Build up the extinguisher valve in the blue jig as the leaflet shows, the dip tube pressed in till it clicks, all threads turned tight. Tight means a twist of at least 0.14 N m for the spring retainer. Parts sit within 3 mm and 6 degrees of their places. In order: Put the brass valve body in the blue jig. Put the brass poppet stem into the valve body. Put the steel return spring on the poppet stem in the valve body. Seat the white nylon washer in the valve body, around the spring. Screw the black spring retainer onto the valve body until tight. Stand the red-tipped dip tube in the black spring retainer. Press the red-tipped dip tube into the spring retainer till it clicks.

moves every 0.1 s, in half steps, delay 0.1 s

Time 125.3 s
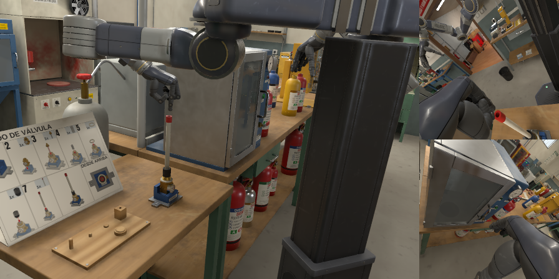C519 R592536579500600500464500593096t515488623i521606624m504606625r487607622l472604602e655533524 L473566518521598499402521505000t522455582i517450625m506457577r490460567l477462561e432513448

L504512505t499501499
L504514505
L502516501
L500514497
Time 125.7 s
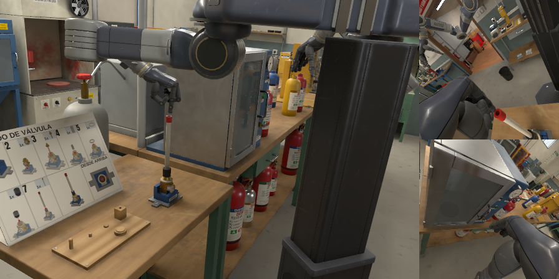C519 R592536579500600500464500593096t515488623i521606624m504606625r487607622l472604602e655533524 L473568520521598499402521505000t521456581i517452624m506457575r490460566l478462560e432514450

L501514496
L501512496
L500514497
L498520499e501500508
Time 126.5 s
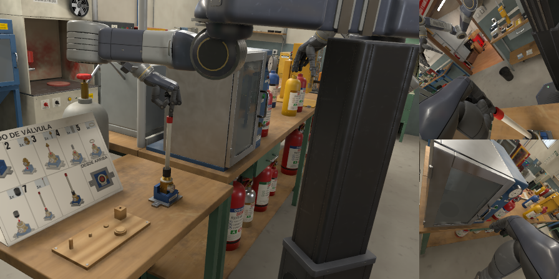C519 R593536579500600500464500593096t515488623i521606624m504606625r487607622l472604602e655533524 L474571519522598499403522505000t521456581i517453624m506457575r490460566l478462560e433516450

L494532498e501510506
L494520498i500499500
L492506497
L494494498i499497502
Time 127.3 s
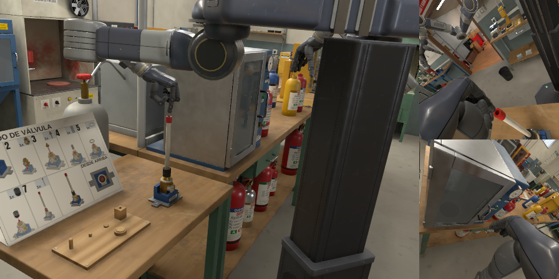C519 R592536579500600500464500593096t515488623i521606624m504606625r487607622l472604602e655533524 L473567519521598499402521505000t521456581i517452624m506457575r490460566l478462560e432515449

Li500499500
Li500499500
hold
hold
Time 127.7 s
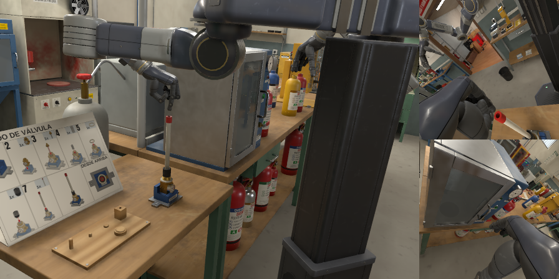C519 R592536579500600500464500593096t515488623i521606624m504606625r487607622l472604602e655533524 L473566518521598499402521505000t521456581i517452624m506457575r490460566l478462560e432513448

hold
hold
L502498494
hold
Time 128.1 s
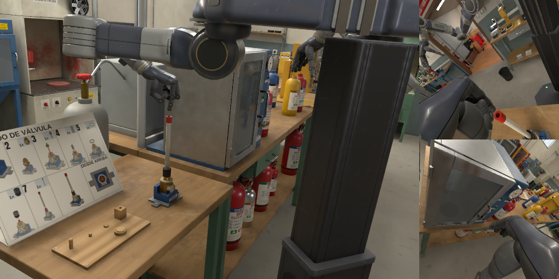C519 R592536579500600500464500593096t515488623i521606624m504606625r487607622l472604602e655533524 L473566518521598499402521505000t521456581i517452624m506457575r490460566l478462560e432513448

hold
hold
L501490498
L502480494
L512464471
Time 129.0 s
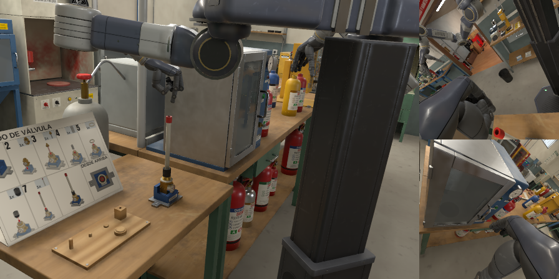C519 R592536579500600500464500593096t515488623i521606624m504606625r487607622l472604602e655533524 L477557507520598499402520505000t521456581i517452624m506457575r490460566l478462560e431507437

L535504414e508500423
L524510438e508504446
L514512465
L506510485
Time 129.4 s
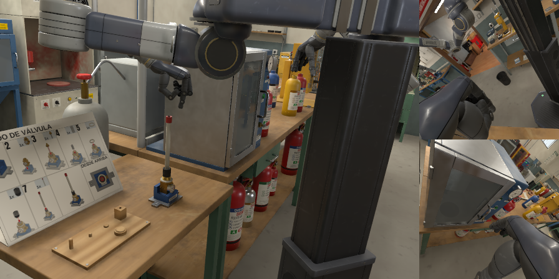C519 R592536579500600500464500593096t515488623i521606624m504606625r487607622l472604602e655533524 L484557489520598500402520505000t521456581i517452624m506457575r490460566l478462560e432506420

hold
hold
hold
hold
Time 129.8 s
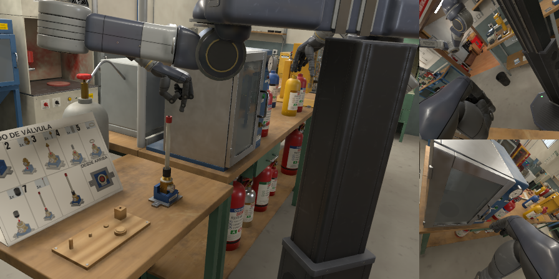C519 R592536579500600500464500593096t515488623i521606624m504606625r487607622l472604602e655533524 L484558488521598499402521505000t521456581i517452624m506457575r490460566l478462560e433507419

hold
hold
hold
hold
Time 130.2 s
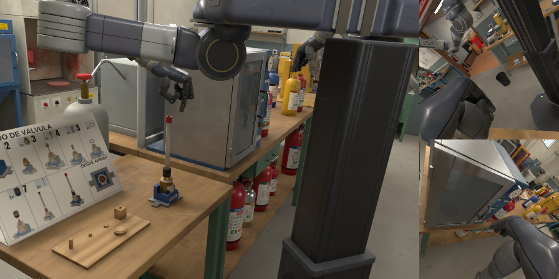C519 R592536579500600500464500593096t515488623i521606624m504606625r487607622l472604602e655533524 L484558487521598499402521505000t521456581i517452624m506457575r490460566l478462560e433507419

hold
hold
hold
hold
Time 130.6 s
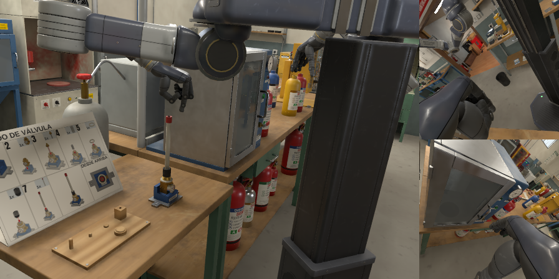C519 R592536579500600500464500593096t515488623i521606624m504606625r487607622l472604602e655533524 L484558488521598499402521505000t521456581i517452624m506457575r490460566l478462560e433507419

hold
hold
hold
hold
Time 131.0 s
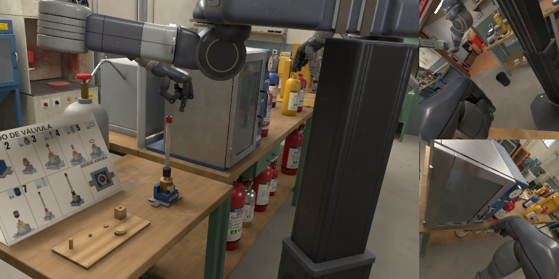C519 R592536579500600500464500593096t515488623i521606624m504606625r487607622l472604602e655533524 L484558488521598499402521505000t521456581i517452624m506457575r490460566l478462560e433507419

done
